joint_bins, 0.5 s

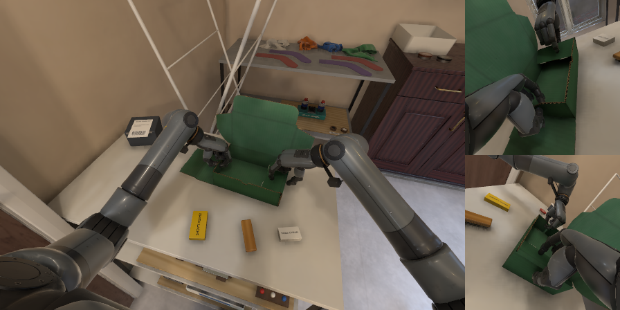R joints 37 29 -33 96 73 -70 -37, 569 -5 866, 3 16 -99, 15 98 17, 22, tips 17 21 123, 26 75 125, 6 44 75, -13 40 66. L joints 24 28 -5 91 65 -85 -37, 586 212 835, -10 -14 -99, -53 84 -7, 0, tips 12 -39 106, 24 -50 108, 6 -45 63, -14 -43 56. Torso joints 626. Base. Head 17 45. Camera 124 24 1384, 68 21 -70, 29 -96 0

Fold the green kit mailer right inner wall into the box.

135 129 120 126 120 119 137 4 129 128 128 129 127 128 128 128 126 128 128 127 128 128 128 128 128 128 128 0 128 128 128 128 128 128 128 128 128 128 128 128 128 128 128 128 128 128
